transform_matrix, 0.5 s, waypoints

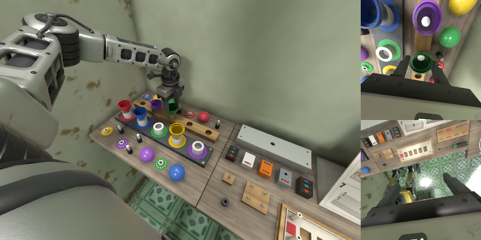R 265 -305 1211, 0 0 -100, 0 -100 0, 110. L 489 337 900, 0 0 -100, 100 -8 0, 55. Base. Head 33 46. Camera 108 44 1314, 58 38 -72, 55 -84 0
right matrix: 1.000 -0.001 0.001 0.265 -0.001 -1.000 0.000 -0.305 0.001 0.000 -1.000 1.211; gripper: 0.110
left matrix: 0.080 0.997 0.000 0.489 0.997 -0.080 0.004 0.337 0.004 -0.001 -1.000 0.900; gripper: 0.055
base: 0.000 0.000 0.000
head: 0.578 0.798

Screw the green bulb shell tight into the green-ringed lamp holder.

left matrix: -0.706 0.708 0.000 0.482 0.708 0.706 -0.003 0.337 -0.002 -0.002 -1.000 0.955; gripper: 0.051
head: 0.577 0.798
